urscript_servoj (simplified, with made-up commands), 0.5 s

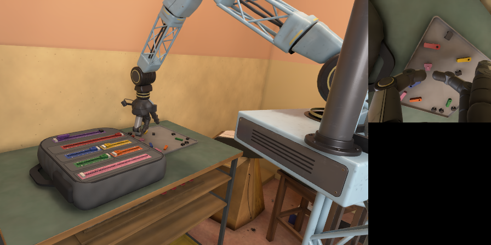R joints -32 56 -9 89 5 33 62, 751 300 763, 9 -6 -99, 77 -63 10, 12, tips 0 -19 158, 30 117 163, 0 16 160, -30 125 157. Torso joints 501. Base. Camera -307 629 1184, 85 -44 -30, -43 -90 9
servoj([-0.5525, 0.9751, -0.1627, 1.5543, 0.0855, 0.5685, 1.0736])
rq_move(235)
set_thumb([0.000, -0.019, 0.158])
set_index([0.030, 0.117, 0.163])
set_middle([0.000, 0.016, 0.160])
set_ring([-0.030, 0.125, 0.157])
set_torso([0.501])
set_base([0.000, 0.000, 0.0000])

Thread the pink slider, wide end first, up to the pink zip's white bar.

servoj([-0.5512, 0.9994, -0.1597, 1.5458, 0.0870, 0.5521, 1.0717])
rq_move(243)
set_thumb([0.000, -0.017, 0.157])
set_index([0.030, 0.123, 0.158])
set_middle([0.000, 0.014, 0.159])
set_ring([-0.030, 0.123, 0.159])
